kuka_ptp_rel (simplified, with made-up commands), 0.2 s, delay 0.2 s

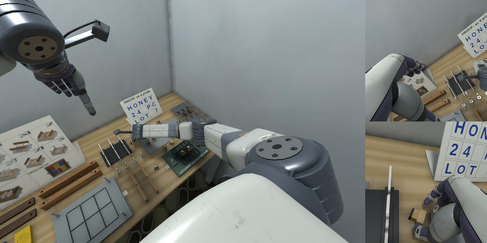R joints 47 22 -70 61 18 -47 89, 690 -151 884, 14 27 -95, 89 -46 0, 24, tips 15 20 124, 15 74 125, 6 44 74, -10 40 66, -21 39 60. L joints 103 12 -77 99 68 -101 82, 519 -47 1350, 0 0 -100, -100 0 0, 96, tips 15 12 123, 21 -106 124, 4 -106 125, -13 -107 122, -28 -104 102. Torso joints 884. Camera 110 -52 1595, 51 -44 -74, -65 -76 0

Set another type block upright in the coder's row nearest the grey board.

R: PTP_REL {A1 -0.14, A2 -0.33, A3 0.03, A4 -0.72, A5 -0.20, A6 0.48, A7 0.02}
R: GRIP(15.8)
R: SET_thumb({thumb_x 0.0, thumb_y 1.1, thumb_z 0.0})
R: SET_index({index_x 0.1, index_y -1.6, index_z 0.0})
